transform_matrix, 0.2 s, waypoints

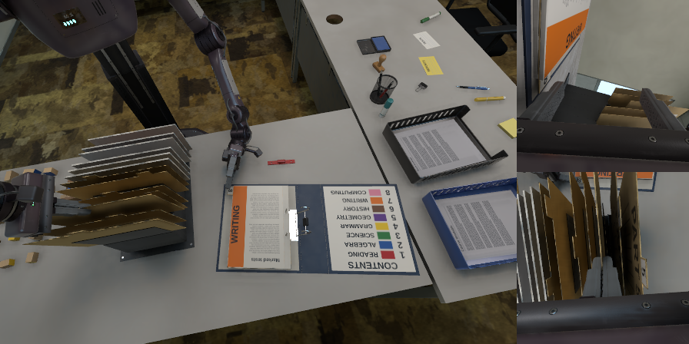R 615 -201 1115, -2 37 -93, 92 -36 -17, 1. L 582 133 820, 75 -66 2, 13 17 98, 97. Base. Camera 982 62 1616, -41 20 -89, 52 85 -5
right matrix: 0.396 0.918 -0.022 0.615 0.856 -0.361 0.369 -0.201 0.331 -0.165 -0.929 1.115; gripper: 0.001
left matrix: 0.651 0.128 0.748 0.582 0.729 0.170 -0.663 0.133 -0.212 0.977 0.017 0.820; gripper: 0.097
base: 0.000 0.000 0.000

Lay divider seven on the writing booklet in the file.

right matrix: 0.396 0.918 0.003 0.627 0.825 -0.357 0.438 -0.193 0.404 -0.171 -0.899 1.169; gripper: 0.000
left matrix: 0.680 0.130 0.721 0.554 0.699 0.179 -0.692 0.138 -0.219 0.975 0.031 0.832
